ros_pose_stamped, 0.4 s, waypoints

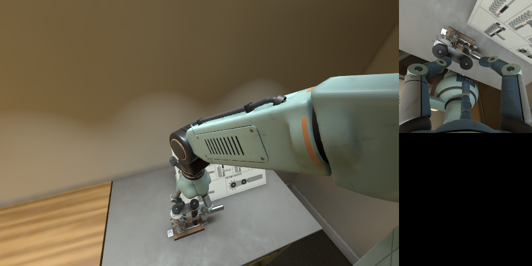R 288 126 1064, -1 0 -100, -4 -100 0, 60, tips 0 -39 147, 33 18 146, -32 19 146. Base. Camera 55 184 1534, 74 -24 -63, -30 -95 0
pose: {position: {x: 0.2882, y: 0.1260, z: 1.0640}, orientation: {x: -1.000, y: 0.020, z: 0.003, w: 0.001}}
gripper: {position: 0.0601}
thumb: {thumb_x: 0.0000, thumb_y: -0.0387, thumb_z: 0.1468}
index: {index_x: 0.0330, index_y: 0.0184, index_z: 0.1462}
middle: {middle_x: -0.0323, middle_y: 0.0194, middle_z: 0.1462}
base: {forward: 0.0000, left: 0.0000, turn_left: 0.000}

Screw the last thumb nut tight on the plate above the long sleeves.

pose: {position: {x: 0.2522, y: 0.1257, z: 1.1251}, orientation: {x: -1.000, y: 0.020, z: 0.003, w: 0.001}}
gripper: {position: 0.0597}
thumb: {thumb_x: 0.0000, thumb_y: -0.0376, thumb_z: 0.1468}
index: {index_x: 0.0338, index_y: 0.0183, index_z: 0.1461}
middle: {middle_x: -0.0328, middle_y: 0.0201, middle_z: 0.1461}
base: {forward: 0.0001, left: 0.0000, turn_left: 0.000}
